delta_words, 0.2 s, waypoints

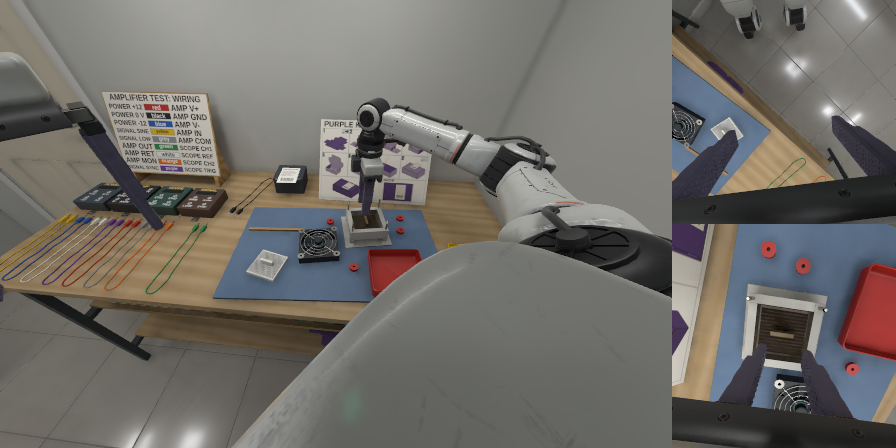R 86 424 542, 0 100 0, 9 0 -100, 48. L -280 186 161, 0 100 0, -69 0 -73, 128. Base. Head -47 43. Camera 550, 0 68 73, 100 0 0

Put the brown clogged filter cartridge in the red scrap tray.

R right 13 down 5 away 7 cw 1 close 18 L right 0 B500500500
